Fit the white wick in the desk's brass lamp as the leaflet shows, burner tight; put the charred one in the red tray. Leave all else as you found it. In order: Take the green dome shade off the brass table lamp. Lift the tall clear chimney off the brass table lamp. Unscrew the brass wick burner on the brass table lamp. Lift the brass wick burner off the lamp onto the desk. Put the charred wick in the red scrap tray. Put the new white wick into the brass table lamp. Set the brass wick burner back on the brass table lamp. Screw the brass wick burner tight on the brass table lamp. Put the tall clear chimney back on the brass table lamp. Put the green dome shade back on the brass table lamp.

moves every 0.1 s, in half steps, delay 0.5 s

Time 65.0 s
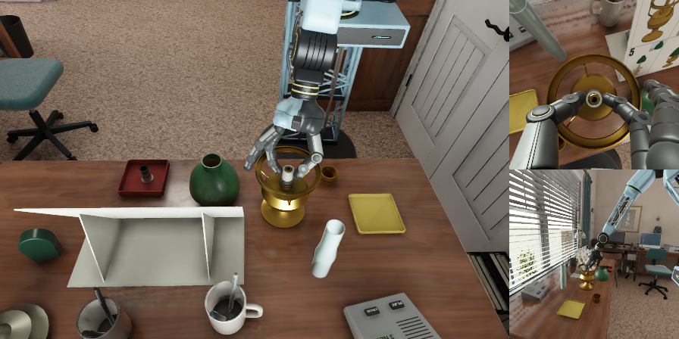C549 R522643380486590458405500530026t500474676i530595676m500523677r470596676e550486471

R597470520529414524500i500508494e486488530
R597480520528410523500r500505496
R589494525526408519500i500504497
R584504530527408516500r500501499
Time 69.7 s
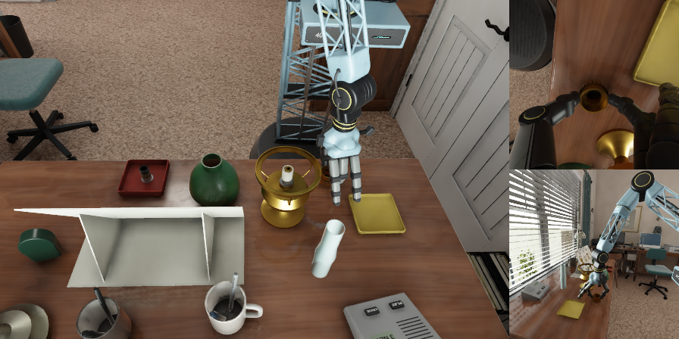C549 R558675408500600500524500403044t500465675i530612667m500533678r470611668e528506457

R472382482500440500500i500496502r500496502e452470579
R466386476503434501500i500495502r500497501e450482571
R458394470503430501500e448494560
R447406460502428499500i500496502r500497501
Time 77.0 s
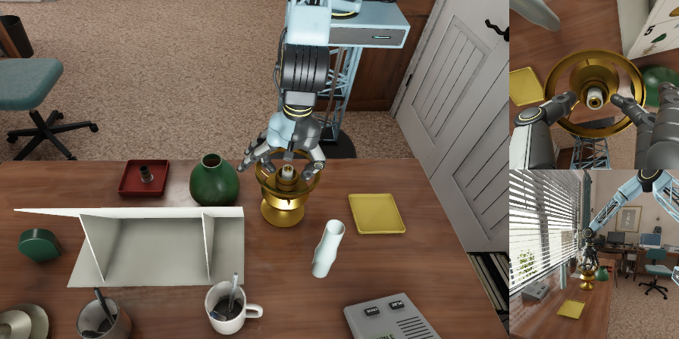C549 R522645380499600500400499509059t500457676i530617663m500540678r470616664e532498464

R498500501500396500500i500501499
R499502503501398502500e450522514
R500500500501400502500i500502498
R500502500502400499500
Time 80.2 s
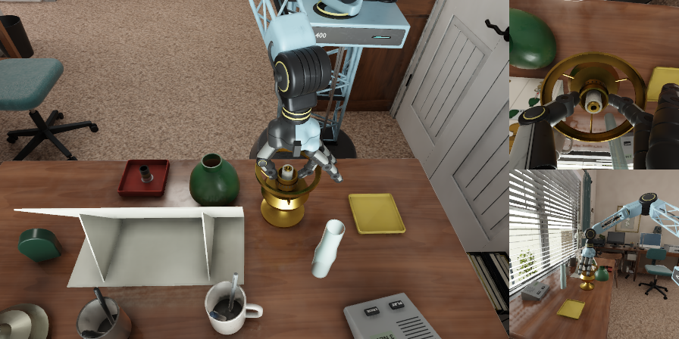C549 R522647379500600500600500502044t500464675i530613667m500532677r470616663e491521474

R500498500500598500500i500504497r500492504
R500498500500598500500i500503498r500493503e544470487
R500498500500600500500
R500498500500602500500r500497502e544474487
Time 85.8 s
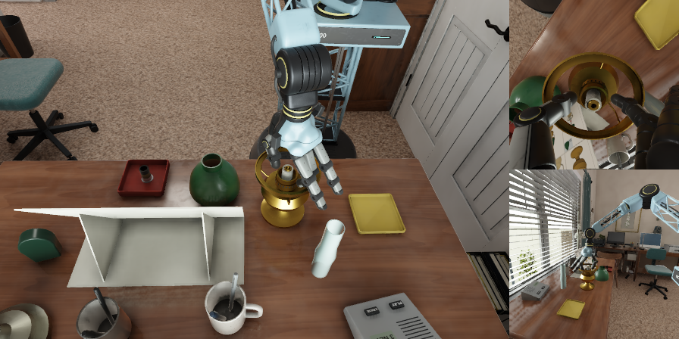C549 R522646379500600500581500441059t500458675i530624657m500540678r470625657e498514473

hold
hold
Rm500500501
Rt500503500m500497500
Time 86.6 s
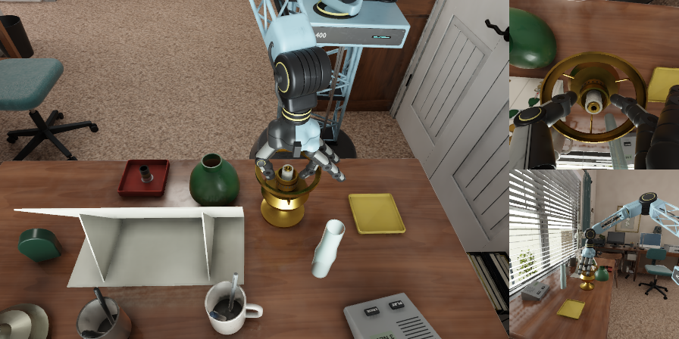C549 R522647379500600500600500504058t500458675i530624657m500539678r470625657e490521474

Rt500509498i500498502m500483496r500496503
Rt500518495i500494505m500470490r500493506
Rt500525492i500492507m500464485r500493506
R500500500500518500500i500492506m500465486r500492506e501498502
R500498500500546500500t500525492i500492506m500464486r500492506
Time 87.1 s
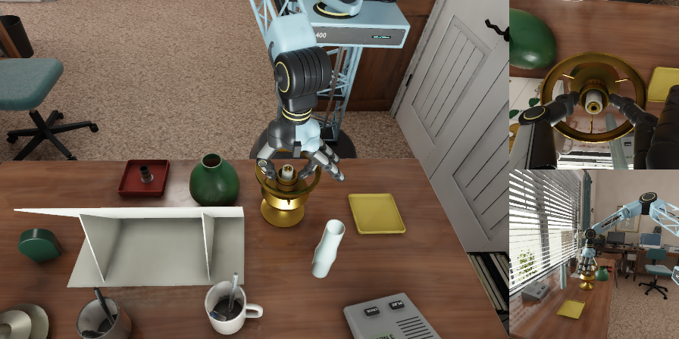C549 R522647379500600500600500504049t500462676i530624657m500535679r470625657e491521474

R500498500500572500500i500492506r500492506
R500498500500588500500i500492505r500492505
R500498500500596500500i500492505r500492505e537468491
R500498500500598500500i500495503r500493504
R500498500500600500500i500494503r500492504
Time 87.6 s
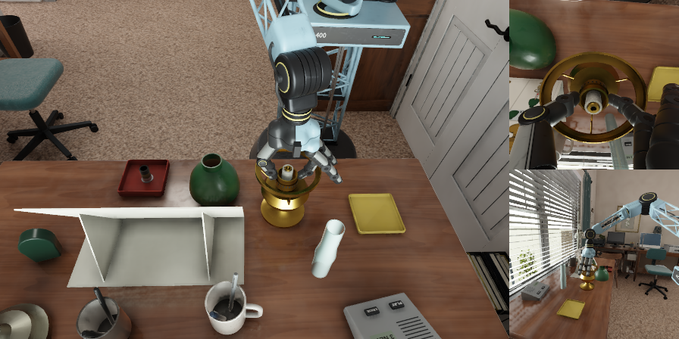C549 R522647379500600500600500496044t500464675i530615665m500532678r470615665e491520474

R500498500498600501500e543468490
R500498500498600501500i500495502m500463486r500494503
R499498503500600500500i500495502r500495502
R501498502500600500500i500495502
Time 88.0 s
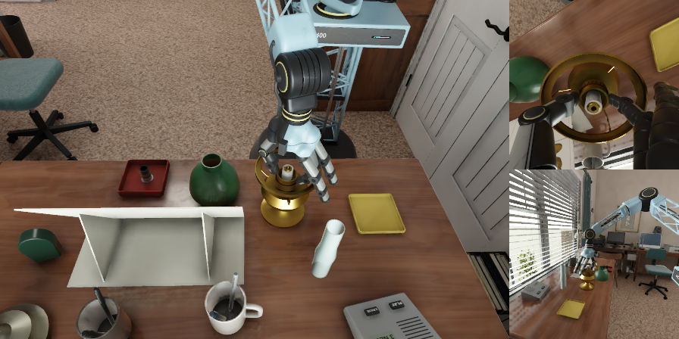C549 R522648379500600500579500439044t500465675i530606671m500532678r470606671e499514472

R501498502500602500500e544476487
R501498502499602498500
R499498503499604498500
R501498502500604500500
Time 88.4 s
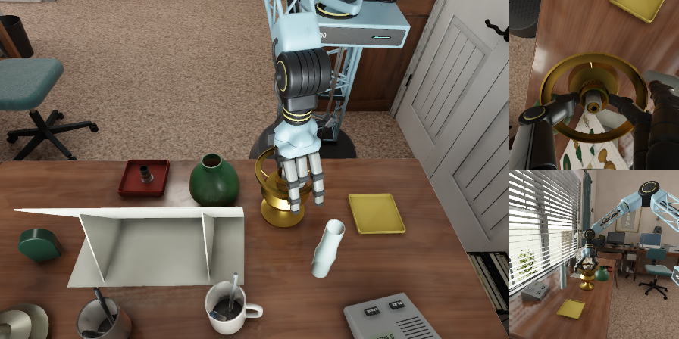C549 R522648379500600500520500402044t500465675i530600674m500533678r470598675e508508469

R501500502500606500500
R501500502500604500500e545486486
R501502502500604500500
R501502502501604497500
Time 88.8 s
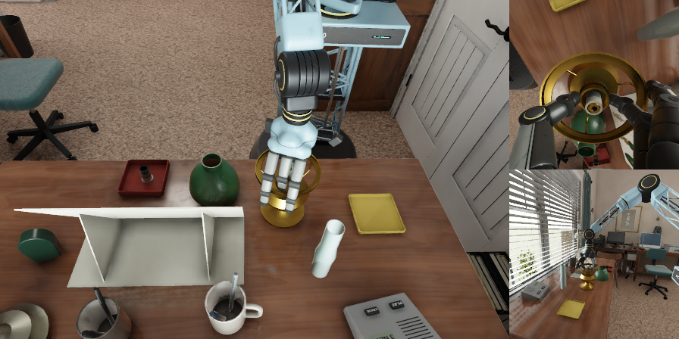C549 R522648379500600500451500413044t500465675i530596676m500533678r470595676e517503467

R502504503499606498500
R502504503500606500500e549494484
R504504502500608500500
R504504502501602497500
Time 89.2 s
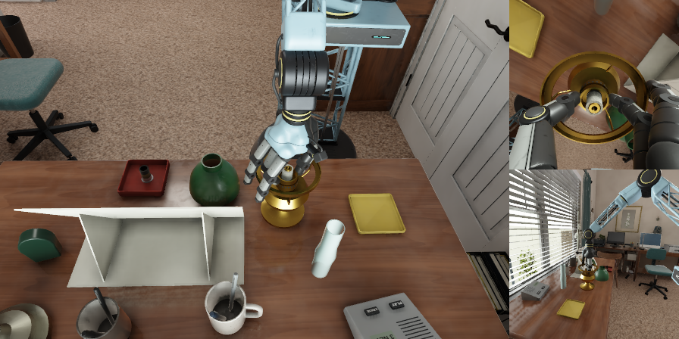C549 R522648379500600500405499469044t500465675i530596676m500533678r470595676e527500463

R504504502501590497500
R504504502500568500500
R504504502500536500500
hold
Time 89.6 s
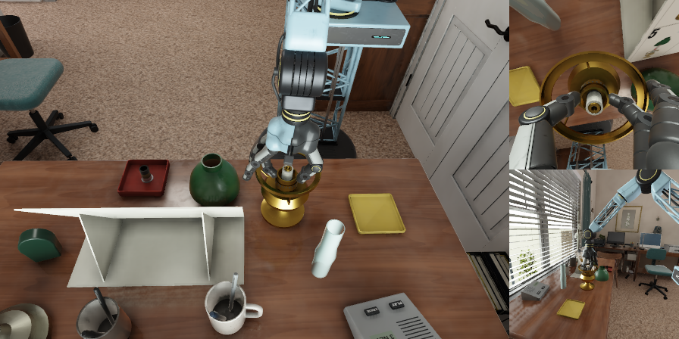C549 R522648379499600500409500542044t500465675i530596676m500533678r470595676e537498460

hold
Rt500519494m500472491
R503504501t500508498m500489497
Rt500499500m500500501
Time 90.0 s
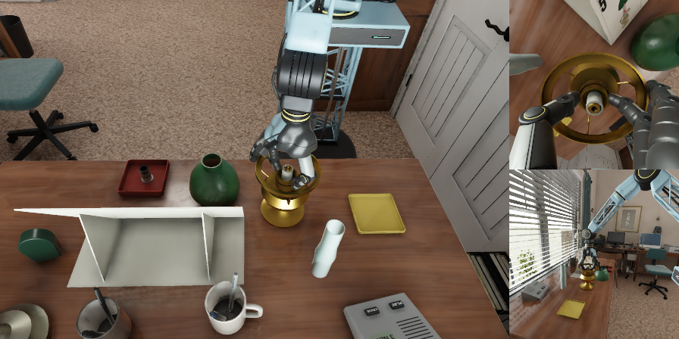C549 R522648379499600500446499584042t500465675i530596676m500531677r470596676e545498458

R503502501m500501500
R503500501t500499500
R503496501m500501500
R503482501t500498500m500501500e491490512
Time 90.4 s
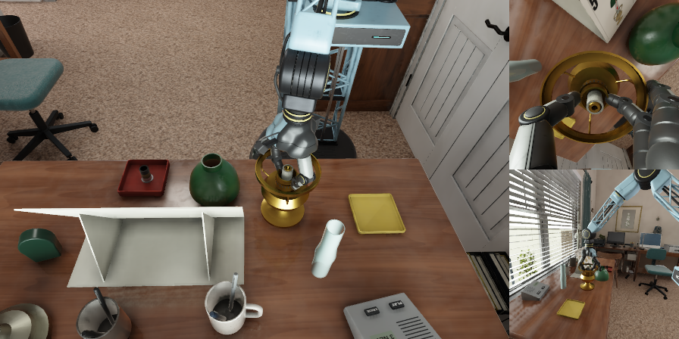C549 R522648379499600501447499585042t500465675i530596676m500530677r470595676e545498458

R503464501t500494500i500508496m500506500r500508496
R500442500499498498500t500494500i500516491m500506500r500518490
R504430495497494499500t500496500i500517490r500520488
R513428475492484503500t500499500i500516489m500502500r500519488
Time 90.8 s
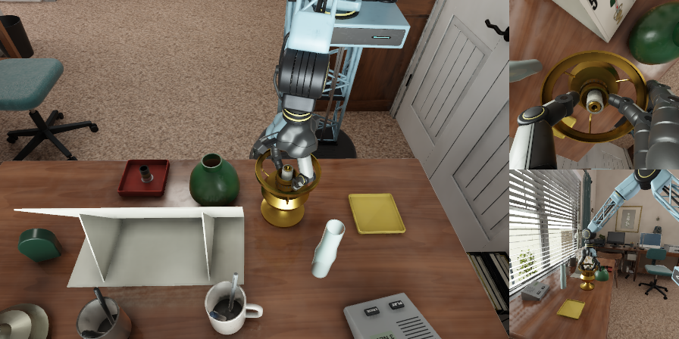C549 R522647379499600500447499585047t500463676i530596676m500534677r470595676e545498458

R525440456489474505500i500512491r500512491
R531458443487466506500i500509493r500508494
R528472443488464507500i500506496r500504496
R526482444486466508500i500504497
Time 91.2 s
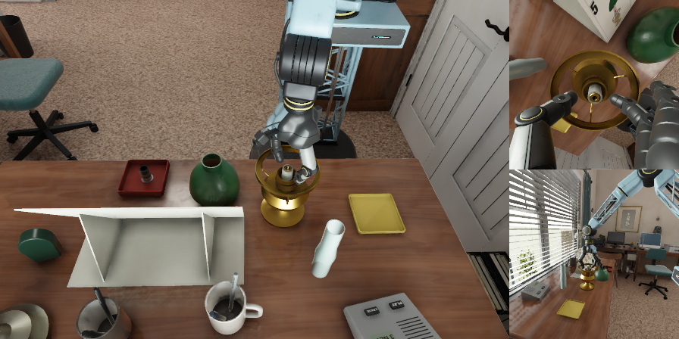C549 R522637379500600499446501584058t500458676i530609668m500540678r470610668e545493464

R526488444485466507500i500502498
R526492446484466508500
R523494446485466509500r500503497e494506494
R524496447485466509500i500503497r500503497
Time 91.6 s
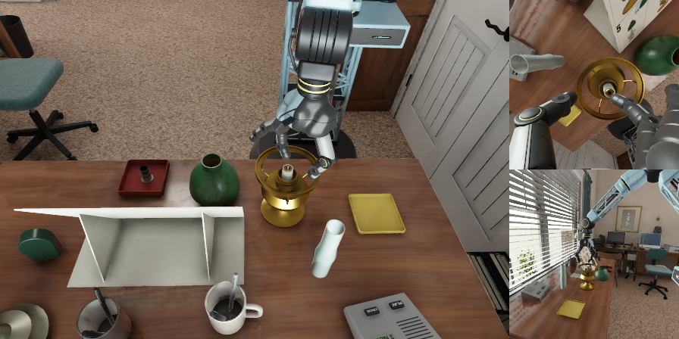C549 R527628369497600491429505571059t500458676i530622659m500540678r470624657e548490466

R525500445485466510500i500503497r500506495
R522502441486466511500i500503497
R525504438486468511500i500506494r500508493
R521508440487472510500i500507494r500503497
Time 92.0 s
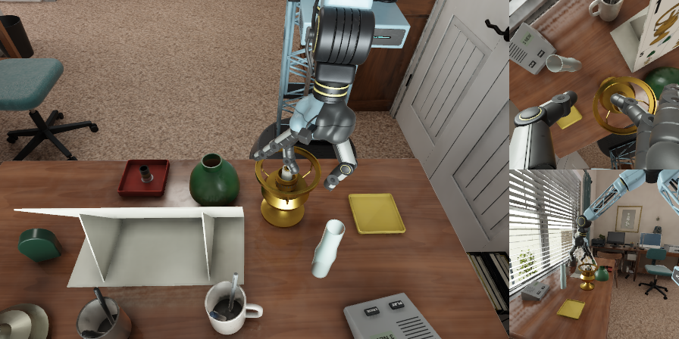C549 R532626358495598480414506551059t500458676i530619662m500540678r470619662e548491465

R521510447488478507500
R519506455490484506500i500503497
R515506467493488504500i500503497
R506504482i500503497
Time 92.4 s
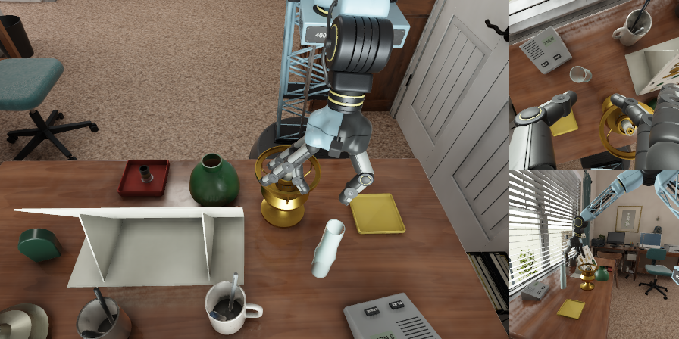C549 R537626345494595470404503529059t500458676i530618663m500540678r470624658e548494461

hold
hold
R500500500i500505496
hold
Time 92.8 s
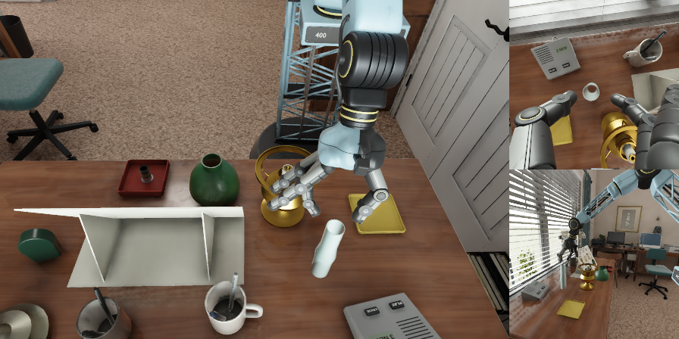C549 R541627336494593463401500516059t500458676i530620661m500540678r470624657e548498456

R500508500i500503497
R504522502t500504500i500499500m500494500r500498502
R506540501t500501500i500499500m500499500r500501500
R504550500t500503500m500496500r500499500
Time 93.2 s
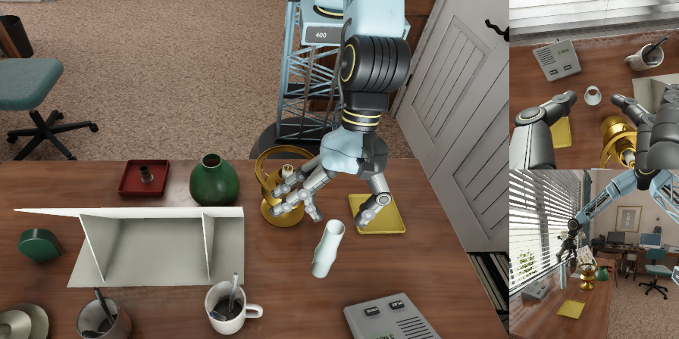C549 R541628335494593463401500515059t500458676i530622659m500540678r470625657e548499456

R502548499t500499500i500502499m500501500r500500499
R500538500i500501500r500501499
R501526502t500499500r500505496e496512490
Ri500499501e495506496
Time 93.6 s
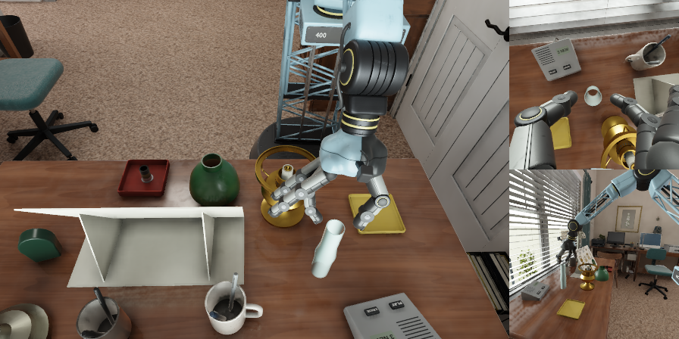C549 R542632335495593463401500515054t500460676i530623658m500537678r470624657e548500454

Rr500502498
hold
R500500500
Rt500501500m500499500
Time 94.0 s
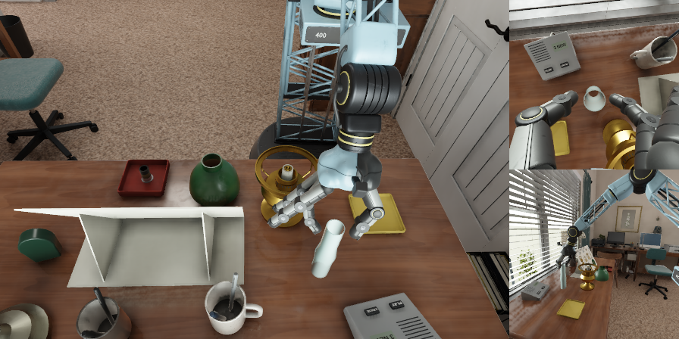C549 R542640335495593463401500515055t500459676i530625657m500538678r470622659e549504451

Rt500505500m500495500
Rt500508500m500492500
Rt500511500m500490500
Rt500512500m500489500
Rt500501500m500498500
Rt500504499i500498502m500493498r500497503
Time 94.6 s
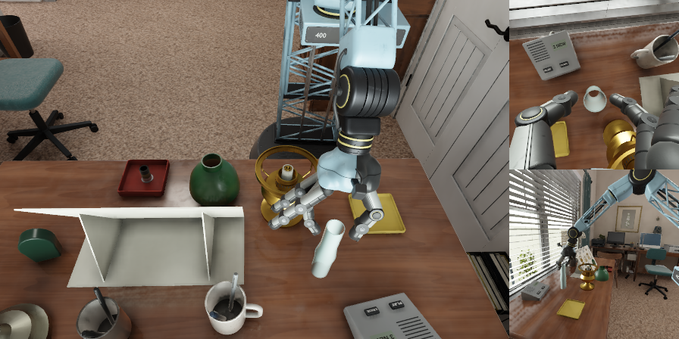C549 R542640335494593463401500515055t500460676i530625657m500538678r470624657e548504451

Rt500508498i500494505m500486496r500493506
R500498500t500511497i500492507m500483495r500493506
R500484500i500492506m500485496r500492506
R500466500t500512496i500492506m500484495r500492506
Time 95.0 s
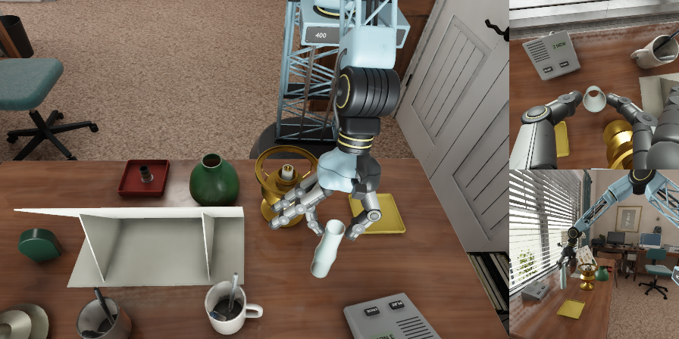C549 R542640335494593463401500515034t500470676i530625657m500527678r470624657e548504451

R498448501i500492506r500492506
R498436504t500512497i500492505r500492505
R496420509500502500500i500492505r500492505
R493404516500506500500
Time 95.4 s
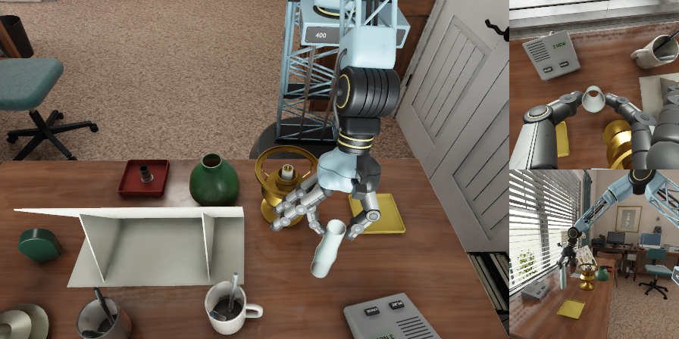C549 R542640335494593463401500515031t500470676i530619662m500525677r470618663e548504451

R491396524500506500500i500493504r500493504e503452554
R487396529501506502500e501452558
R481400538502506499500e503452562
R481402545502506499500i500497501r500497501e508452566
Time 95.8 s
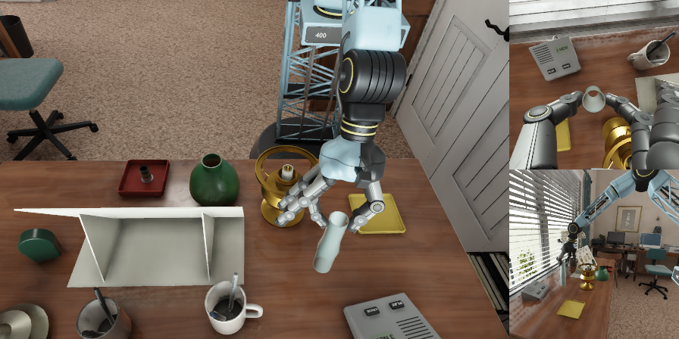C549 R542629336494592462401500515031t500471675i530608670m500525677r470608670e549498457

R477408557502508499500e507452571
R472416565500508500500i500497501r500498501
R466432578502508499500i500496502r500496501
R462452587503506501500
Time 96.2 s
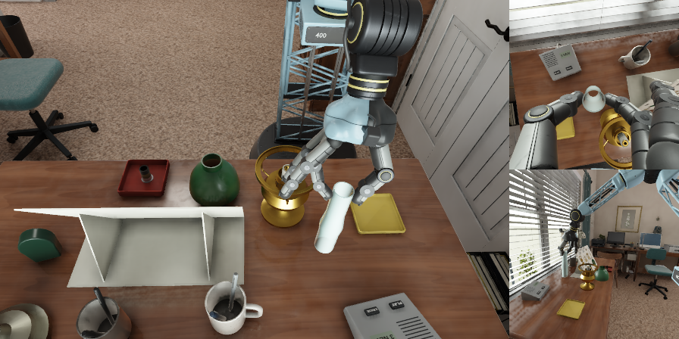C549 R539609341492592462402500520031t500471676i530601674m500526677r470601674e550488469

R458480595503506501500
R459502594502506499500
R462518583502506499500
R468522567
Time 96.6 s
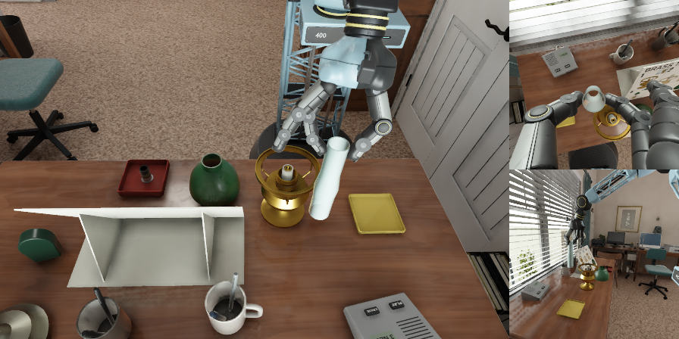C549 R535591352491592462403500525031t500471676i530598675m500526677r470598675e552478484

R478520549
R486514535
R493506519
R499502506500502500500
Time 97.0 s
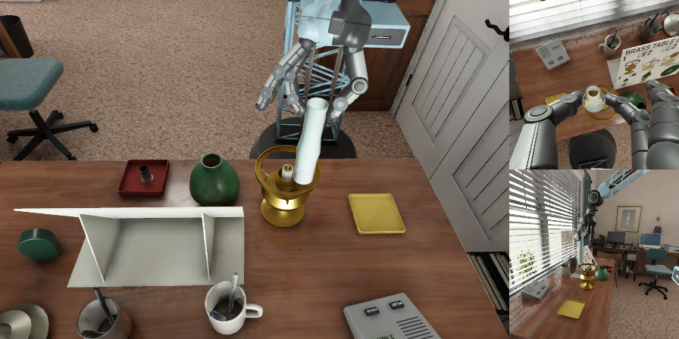C549 R526588371489592463404500529031t500471676i530595677m500526677r470594676e553472498

hold
hold
hold
R511508498503500508500
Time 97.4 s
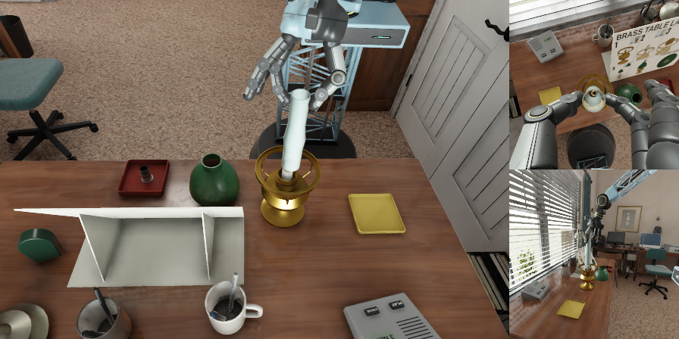C549 R522591380489592464404500530031t500471676i530595677m500526677r470594676e553470502

R522516493505500516500
R531524490507500519500
R528524492506500517500
R522526493505500516500
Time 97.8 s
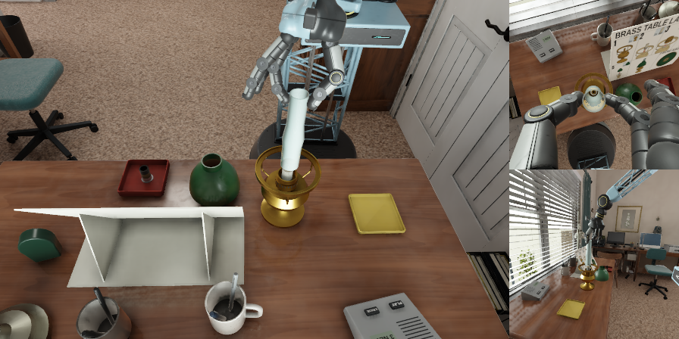C549 R522592380489592464405500530031t500471676i530595677m500526677r470594676e554470502

R518524496504500514500e514508477
R516522495504500510500
R510518496501500506500
R503512498
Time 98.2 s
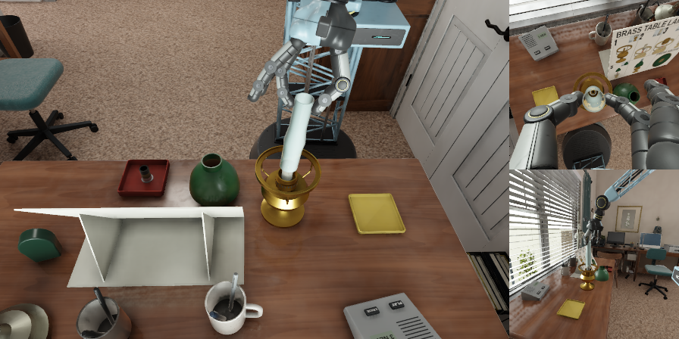C549 R526595379480592467405490530031t500471676i530595677m500526677r470594676e558471497

R502508499
R503504501
R504502500
R506502499
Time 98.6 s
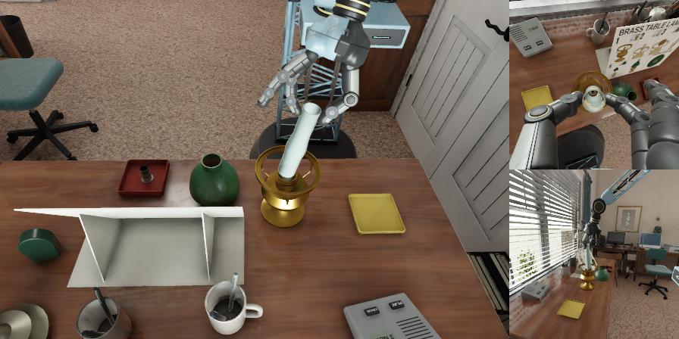C549 R529600378473591469406482530031t500471676i530595677m500526677r470594676e561472493

R506502499
R504502500
hold
R498502501499500498500
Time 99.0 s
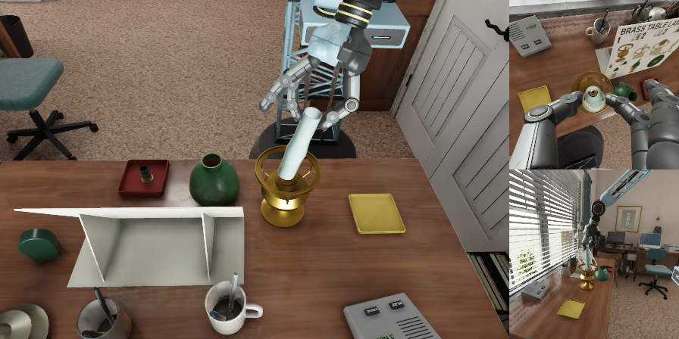C549 R530601378472591469406481530031t500471676i530595677m500526677r470594676e561473493

R494506501500500496500
R484506505497500492500
R476504508497500488500
R470504512494500483500
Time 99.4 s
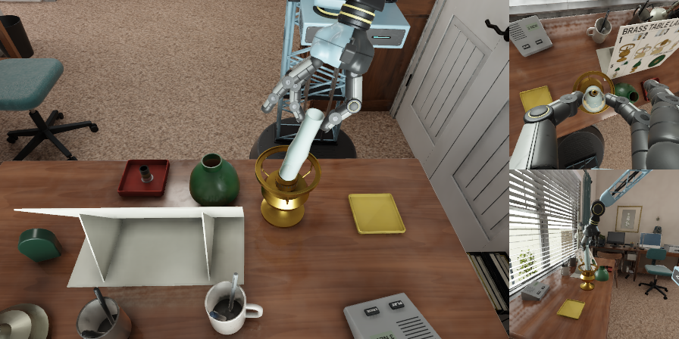C549 R531602377472591469406481530031t500471676i530595677m500526677r470594676e561473492

R465504512493500481500
R466506509494500483500
R470506509495500484500
R483504506
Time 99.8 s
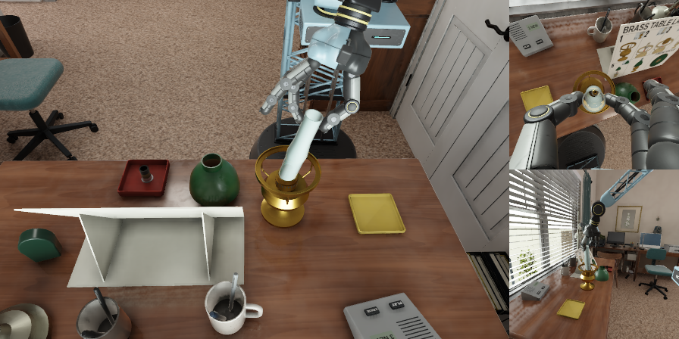C549 R529603378475591468406484530031t500471676i530595677m500526677r470594676e559473493

hold
hold
hold
hold
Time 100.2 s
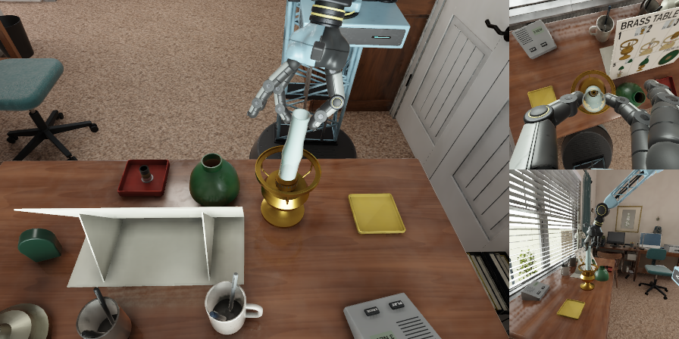C549 R523604380486593465405497530031t500471676i530595677m500526677r470594676e551473496

hold
R500498500t500508497m500488496
Rt500503499m500496499
Rt500499500m500501500
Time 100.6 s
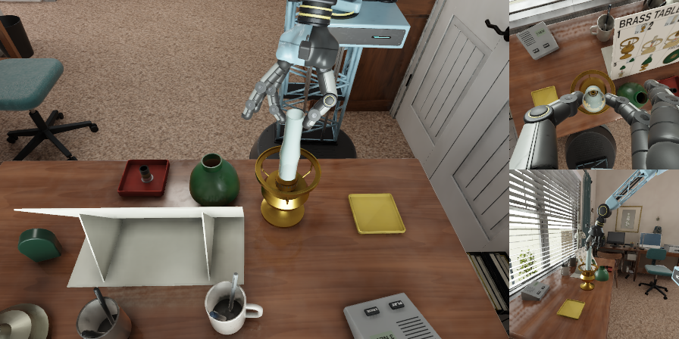C549 R522604380488593464405500530031t500471676i530595677m500526678r470594676e550473496

R500496500
R500494500t500499500
R500490500t500499500m500500499
R500478500t500497500i500502499m500503500r500502499
R498460501t500492500i500511494m500508500r500511495
R488442507t500490500i500517491m500510500r500516491
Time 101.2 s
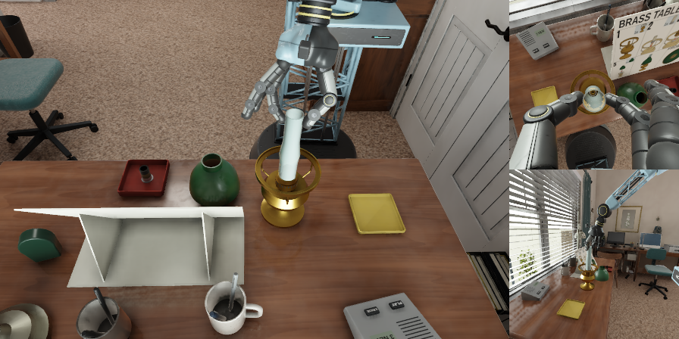C549 R522604381488593464405500530034t500470676i530595677m500528678r470594676e550473497

R473434517500502500500t500489500i500517490m500511500r500520488
R442446531500506500500t500489500i500516489m500511500r500518488
R417470544500510500500i500512491m500509500r500514490
R402506551502512499500i500510492r500508494
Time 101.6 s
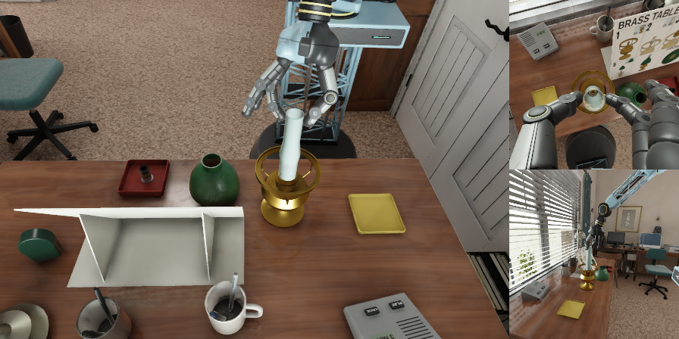C549 R521601380488593464405500530038t500468676i530596676m500529678r470595675e551472499

R403536548500512500500t500497500i500506495r500504496
R409562540500514500500e458512489
R421580532500514500500r500501499
R431594526500514500500
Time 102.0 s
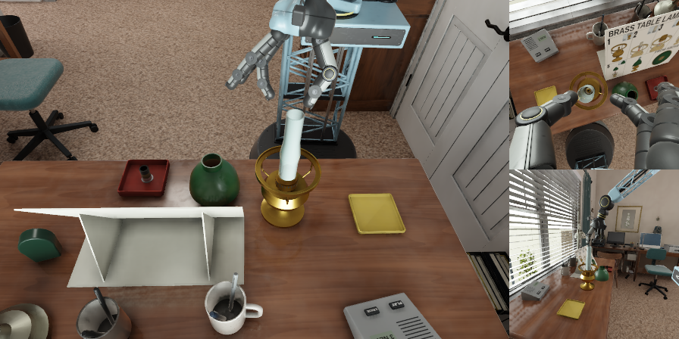C549 R514590385487592464406500533063t500456676i530616664m500542678r470618662e551469506

R441600523501514502500
R449604517501516502500
R455608514498514501500
R458610512498514501500
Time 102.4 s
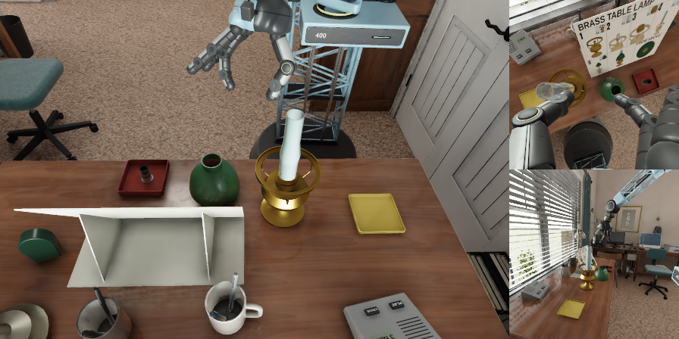C549 R495598394485593465409500541070t500452676i530624658m500546678r470623657e544471504

R461608510499512503500
R468596508501510502500
R472582508501508502500
R475560509
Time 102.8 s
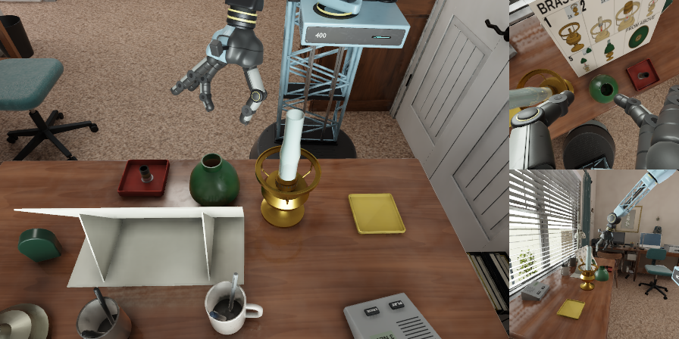C549 R483618398481593468414500550070t500452676i530624657m500546678r470625657e535478494

R484540505498502501500
R490520504
hold
hold
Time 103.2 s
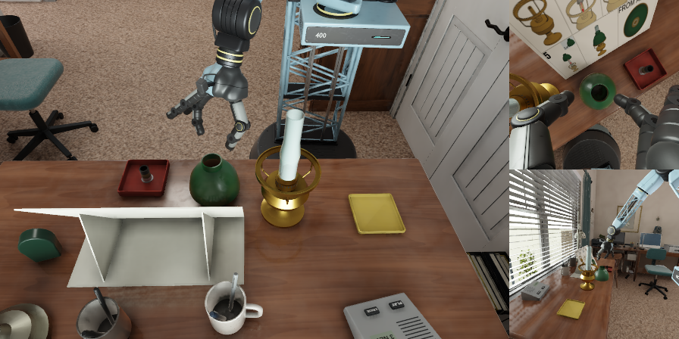C549 R475639400479593469418500557071t500452676i530624657m500546678r470624657e528486482

hold
R503516501
R506532501
R506548501
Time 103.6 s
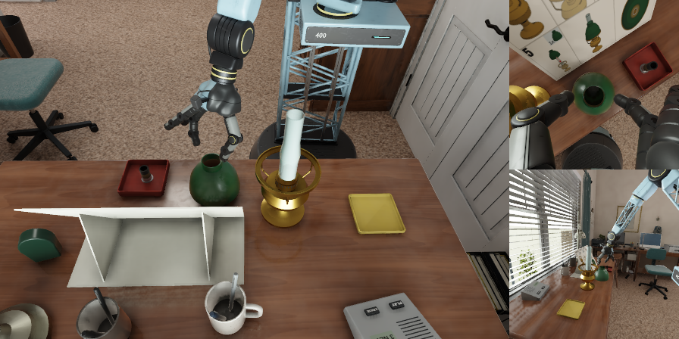C549 R472646401478593469418500558071t500452676i530624657m500546678r470624657e525489479

R503548501
R504544502
R503534501
R501518502
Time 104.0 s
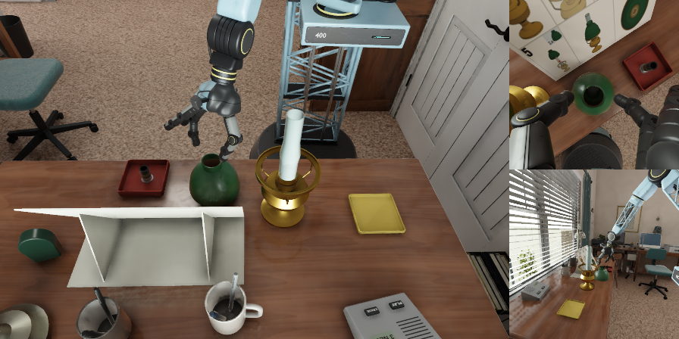C549 R473648401478593469418500558071t500452676i530624657m500546678r470624657e525491477

R498506501
hold
hold
hold
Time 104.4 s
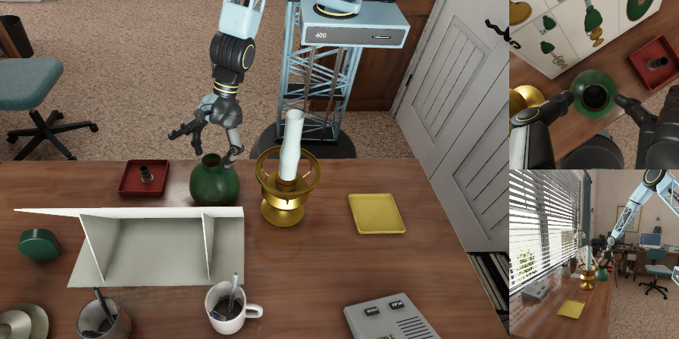C549 R473657401478593469418500558071t500452676i530624657m500546678r470624657e523496472

Rt500504500m500497500
Rt500507500m500493500
Rt500510500m500490500
Rt500511500m500489500
Rt500503500m500497500
